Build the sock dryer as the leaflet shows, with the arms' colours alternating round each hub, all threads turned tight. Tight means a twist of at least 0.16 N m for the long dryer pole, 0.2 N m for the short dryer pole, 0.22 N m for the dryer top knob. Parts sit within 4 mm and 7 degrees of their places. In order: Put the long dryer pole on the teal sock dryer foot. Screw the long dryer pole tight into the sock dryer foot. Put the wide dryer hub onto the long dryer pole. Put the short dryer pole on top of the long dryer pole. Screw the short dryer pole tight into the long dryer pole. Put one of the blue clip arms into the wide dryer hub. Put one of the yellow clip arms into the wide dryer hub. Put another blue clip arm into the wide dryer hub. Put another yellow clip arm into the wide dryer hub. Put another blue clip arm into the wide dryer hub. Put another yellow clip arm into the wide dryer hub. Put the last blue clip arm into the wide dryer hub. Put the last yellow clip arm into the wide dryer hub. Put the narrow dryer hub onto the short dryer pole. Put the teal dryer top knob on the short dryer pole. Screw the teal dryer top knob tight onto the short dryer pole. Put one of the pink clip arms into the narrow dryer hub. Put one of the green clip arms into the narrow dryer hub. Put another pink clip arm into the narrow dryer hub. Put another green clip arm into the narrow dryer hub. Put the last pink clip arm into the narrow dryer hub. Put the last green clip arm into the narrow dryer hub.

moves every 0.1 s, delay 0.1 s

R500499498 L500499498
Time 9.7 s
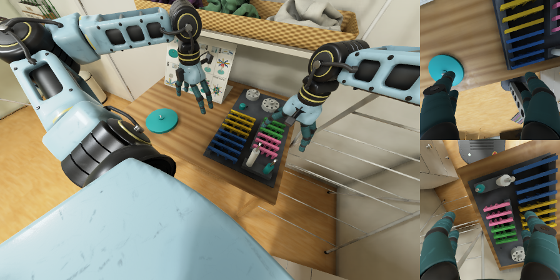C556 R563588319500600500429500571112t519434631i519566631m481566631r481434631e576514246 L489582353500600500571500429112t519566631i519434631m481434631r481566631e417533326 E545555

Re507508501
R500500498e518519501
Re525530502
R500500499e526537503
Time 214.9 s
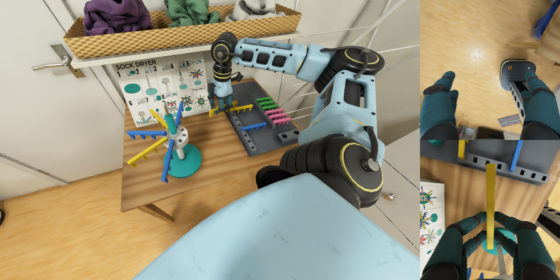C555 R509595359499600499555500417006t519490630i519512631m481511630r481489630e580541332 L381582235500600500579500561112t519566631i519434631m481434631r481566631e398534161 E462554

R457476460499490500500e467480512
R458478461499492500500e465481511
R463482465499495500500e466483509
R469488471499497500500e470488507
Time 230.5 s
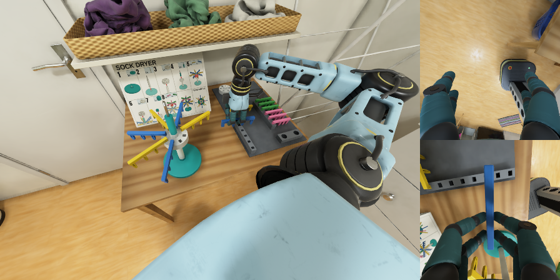C555 R524598346497600500514500401006t518489630i519511630m481511631r481490631e597550318 L381583235500600500579500561112t519566631i519434631m481434631r481566631e398535161 E462554

R448476464498512500500
R448476465499511499500
R448477466499509500500
R453480469499506500500
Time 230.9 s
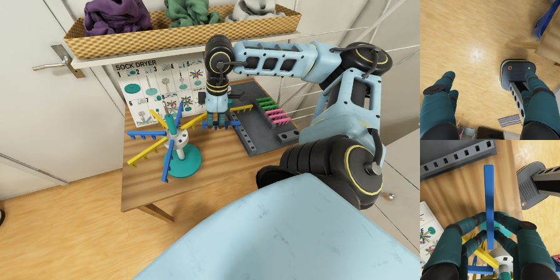C555 R505589334499600499500499400006t518489630i519511630m481511631r481490631e584541329 L381583235500600500579500561112t519566631i519434631m481434631r481566631e398535161 E462554

R460486474499504500500
R472495482499503500500
R483503489e481492505
R493505494499501501500
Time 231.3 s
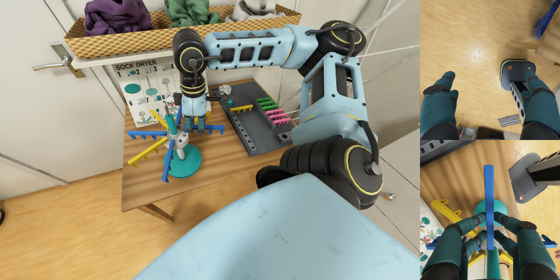C555 R491586326500600499495499400006t518489630i519511630m481511631r481490631e568533336 L381583235500600500579500561112t519566631i519434631m481434631r481566631e399534161 E462554

hold
hold
hold
hold
hold
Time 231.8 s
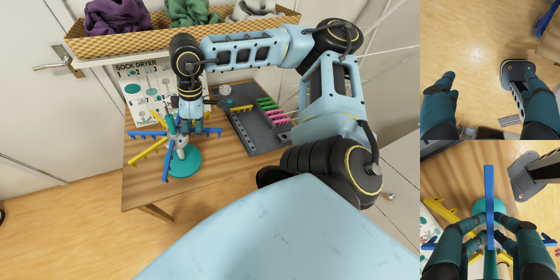C555 R490586325499600498494498400006t518489630i519511630m481511631r481490631e567533336 L381583235500600500579500561112t519566631i519434631m481434631r481566631e398534161 E462554

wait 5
R501500500
hold
hold
hold
R502500500
R502501500500501500500
R502503500
R502503500
R501503500
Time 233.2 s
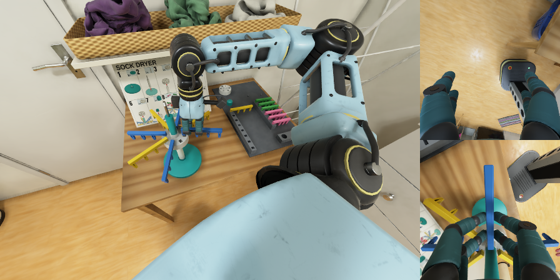C555 R491587326499600498494498400006t518489630i519511630m481511631r481490631e567534336 L381583235500600500579500561112t519566631i519434631m481434631r481566631e398534161 E462554

R501503500
R501503499
R501503499
hold
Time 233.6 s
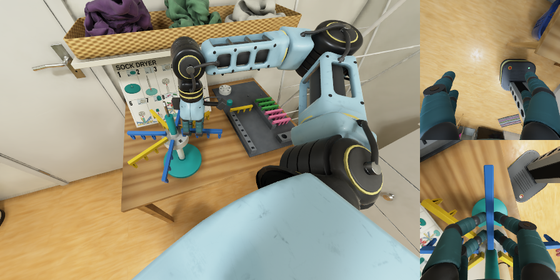C555 R491588326499600498494498400006t518489630i519511630m481511631r481490631e567534336 L381583235500600500579500561112t519566631i519434631m481434631r481566631e398534161 E462554

R501502500
R501503500
R501504500
R501505499
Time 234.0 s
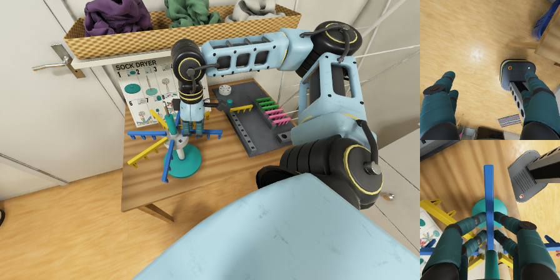C555 R491589326499600498494498400006t518489630i519511630m481511631r481490631e567534336 L381583235500600500579500561112t519566631i519434631m481434631r481566631e398534161 E462554

R501505499
R501506499
R501506500
R501507500
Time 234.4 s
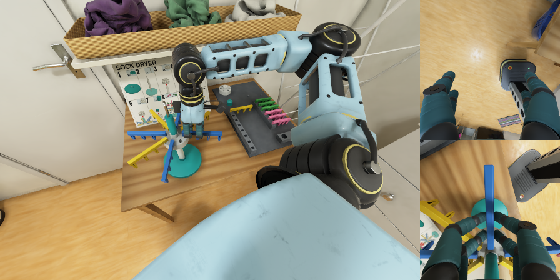C555 R491591326499600498494498400006t518489630i519511630m481511631r481490631e567535336 L381583235500600500579500561112t519566631i519434631m481434631r481566631e398534161 E462554

R501505500r500529482
hold
hold
hold
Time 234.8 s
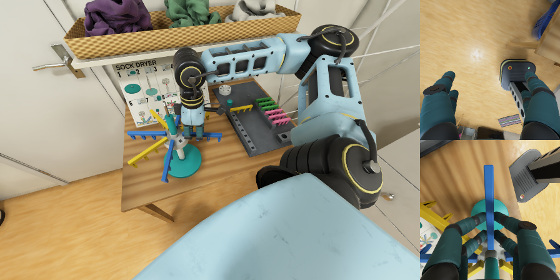C555 R491593326499600498494498400006t518489630i519511630m481512631r481490631e567536336 L381583235500600500579500561112t519566631i519434631m481434631r481566631e398534161 E462554

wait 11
Rt500514494i500477488m500475486r500525486
Rt500506498i500490496m500489495r500511495
Rt500499500i500501500m500501500r500499500
Rt500497500i500503500m500503500r500497500
R501499499t500496500i500504500m500504500r500496500
R501497499t500491500i500509500m500509500r500489500
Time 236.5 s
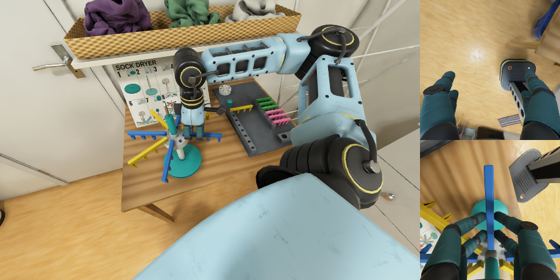C555 R491593326499600498494498400011t518486630i519514631m481514631r481487631e567536336 L381583235500600500579500561112t519566631i519434631m481434631r481566631e398534161 E462554

R501489499r500491500
R501481500m500505500
R504478504i500502500
R508479509500499500500
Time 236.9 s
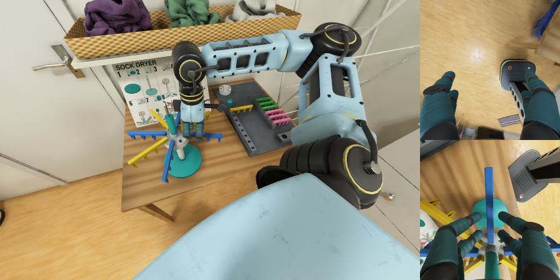C555 R491589326499600498494498400027t518478630i519522631m481522631r481478631e568535336 L381583235500600500579500561112t519566631i519434631m481434631r481566631e398534161 E462554

R516483520500497501500t500500501
R523487531500496501500
R532492542500495501500
R537497550500494500500
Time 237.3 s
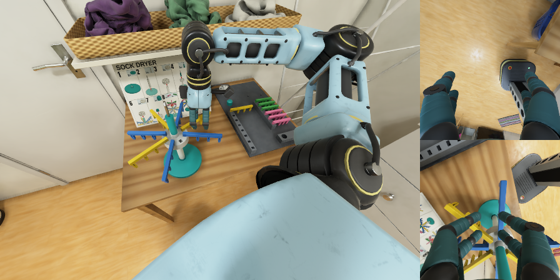C555 R497583334498600498497498400028t518478631i519522631m481522631r481478631e573535334 L381583235500600500579500561112t519566631i519434631m481434631r481566631e398534161 E462554

R541504555501492500500
R541511557501492500500
R541519557501491500500
R540525556501491500500
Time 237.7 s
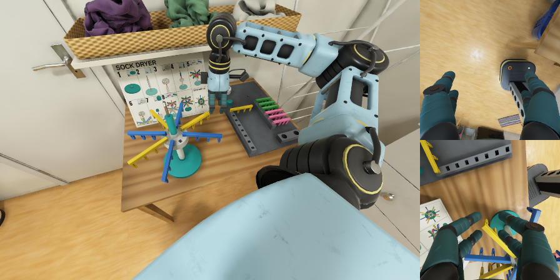C555 R510585353497600497506497400027t518478631i519522631m481522631r481478631e583541330 L381583235500600500579500561112t519566631i519434631m481434631r481566631e398534161 E462554

R539531555502490500500
R537534554502491501500
R537537552502492500500e500504499
R536539551502492500500
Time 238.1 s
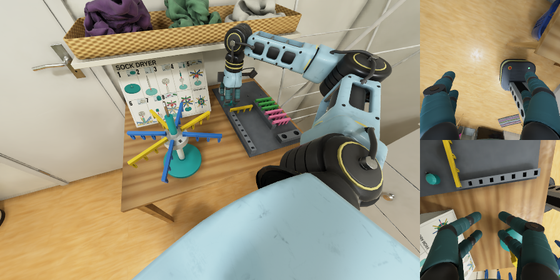C555 R525597375496600497519498402027t518478631i519522631m481522631r481478631e587545328 L381583235500600500579500561112t519566631i519434631m481434631r481566631e398534161 E462554

R535540550502493500500
R534542548502494501500
R530541543502495500500
R527538537502496500500
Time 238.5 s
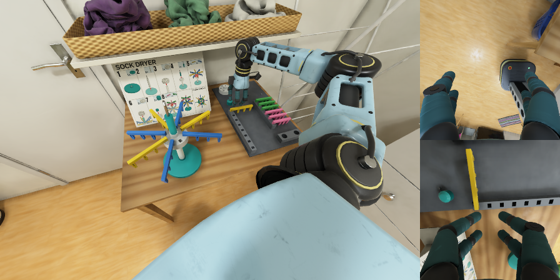C555 R536610390495600497526498403027t518478631i519522631m481522631r481478631e584546330 L381582235500600500579500561112t519566631i519434631m481434631r481566631e398534161 E462554

R519532527502497500500
R513527518502498500500
R506524509
R503521503
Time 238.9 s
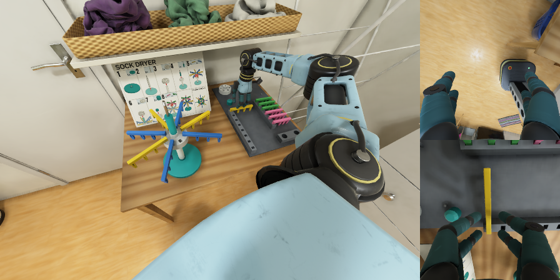C555 R543621399495600497529499404027t518478631i519522631m481522631r481478631e578548333 L381582235500600500579500561112t519566631i519434631m481434631r481566631e398534161 E462554

R501513500
hold
R500501499
hold
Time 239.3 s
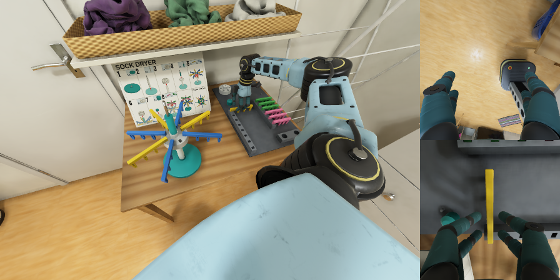C555 R543626400495600498530499404027t518478631i519522631m481522631r481478631e576550334 L381582235500600500579500561112t519566631i519434631m481434631r481566631e398534161 E462554

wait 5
R500499499
hold
hold
R499502498t500506500i500495500m500495500r500505500
R499506498
R499509498t500506500i500495500m500495500r500505500
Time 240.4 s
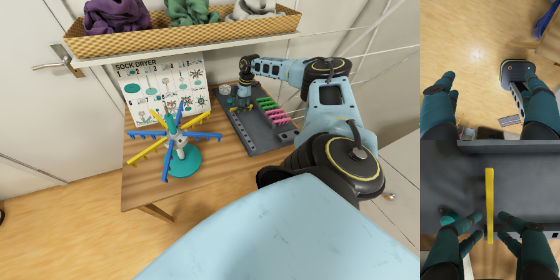C555 R543627400495600498529500404020t518482631i519519631m481519631r481481631e576550334 L381582235500600500579500561112t519566631i519434631m481434631r481566631e398534161 E462554

R500509499t500506500i500495500m500495500r500505500
R500506499t500506500i500495500m500495500r500505500
Ri500495500m500495500r500505500
Rt500501500i500495500m500495500r500505500
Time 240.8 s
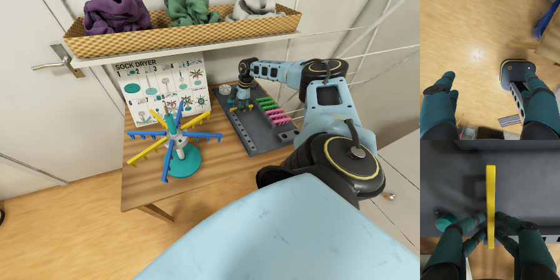C555 R542629400495600498529500404010t518488632i519514631m481514631r481486631e576551334 L381582235500600500579500561112t519566631i519434631m481434631r481566631e398534161 E462554

R500498499t500505498i500494498m500494498r500506498
R500493499t500513494i500485493m500484493r500515493
R500486499t500518491i500478488m500478488r500522488
R499478496500501500500t500515493i500480490m500480490r500519490
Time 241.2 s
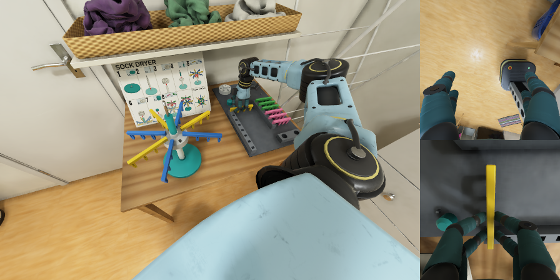C555 R542627400495600498530500404006t518490631i519512631m481512631r481489630e576551334 L381582235500600500579500561112t519566631i519434631m481434631r481566631e398534161 E462554

R497473492500502500500i500481490m500481490r500518491
R493469481500506500500i500480489r500519490
R489467471500510500500i500479489m500480489
R485465460499514500500
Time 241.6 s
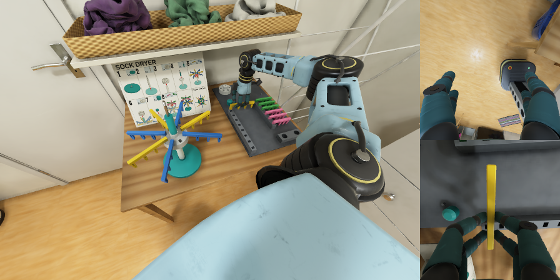C555 R541619396495600499525500403006t518490631i519512630m481512631r481489630e580549332 L381582235500600500579500561112t519566631i519434631m481434631r481566631e398534161 E462554

R483464454499516500500t500515493i500478489m500479489r500520490
R481464450498517499500t500516492r500521489
R480465449498517499500i500478488
R480466449498517499500
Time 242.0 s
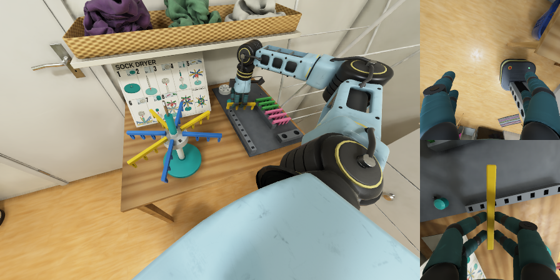C555 R534606380496600500506500400006t518490631i519512630m481511630r481489630e589547326 L381582235500600500579500561112t519566631i519434631m481434631r481566631e398535161 E462554

R480467449498517500500
R479468448498518500500i500477487m500478488r500521488
R478468448498518500500
R476468448498518500500r500522488
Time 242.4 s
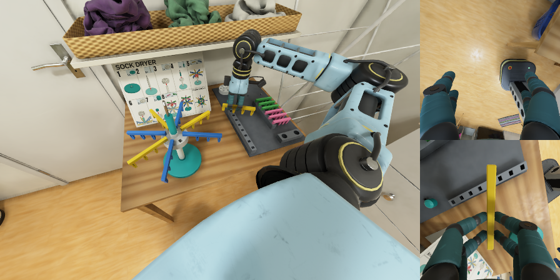C555 R527594362496600500484499401006t518490631i519512630m481511630r481489630e593547322 L381582235500600500579500561112t519566631i519434631m481434631r481566631e398535161 E462554

R475469449498518500500i500476487m500477488
R473471449498518500500t500517492m500477487e489487508
R470472450498518499500e484480512
R467476453498518499500e477478516
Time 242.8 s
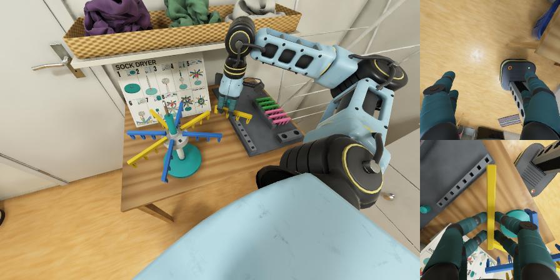C555 R516583343496600500461499408006t518490631i519512630m481511630r481489630e590544325 L381583235500600500579500561112t519566631i519434631m481434631r481566631e398535161 E462554

R464480457498517499500e471477518
R459486459498517500500e463475519
R455492459499517500500
R453502458499517500500
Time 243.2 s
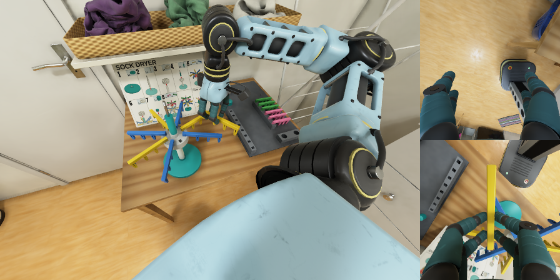C555 R504577330497600500444499417006t518490631i519512630m481511630r481489630e582537329 L381583235500600500579500561112t519566631i519434631m481434631r481566631e398535161 E462554

R455510459499516500500
R462516464499514500500
R470518470499511501500
R481518479499508501500
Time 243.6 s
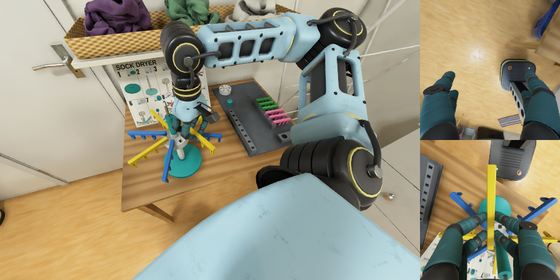C555 R489581317499600501430500429006t518490631i519512630m481511630r481489630e565529335 L381583235500600500579500561112t519566631i519434631m481434631r481566631e398535161 E462554

R490516488e485498502
R496511494
hold
hold
